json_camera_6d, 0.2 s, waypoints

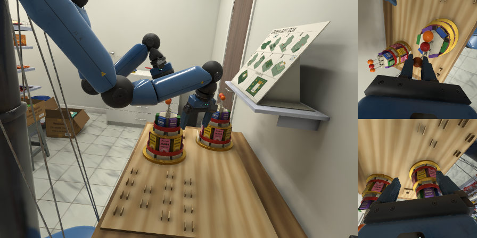R 61 21 868, -23 81 53, -87 6 -48, 94. L -40 -123 991, 34 89 30, -94 31 14, 24. Base. Camera 523, 11 -94 -33
{"right": {"position": [0.061, 0.021, 0.868], "rotation": [0.427, 0.577, -0.696, -0.873, 0.065, -0.483], "gripper": 0.094}, "left": {"position": [-0.040, -0.123, 0.991], "rotation": [-0.030, 0.334, -0.942, -0.940, 0.311, 0.140], "gripper": 0.024}, "base": [0.000, 0.000, 0.000]}

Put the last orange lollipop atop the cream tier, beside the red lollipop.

{"right": {"position": [0.061, 0.021, 0.868], "rotation": [0.427, 0.578, -0.695, -0.873, 0.065, -0.483], "gripper": 0.094}, "left": {"position": [-0.040, -0.120, 0.992], "rotation": [-0.030, 0.334, -0.942, -0.940, 0.311, 0.141], "gripper": 0.021}, "base": [0.000, 0.000, 0.000]}
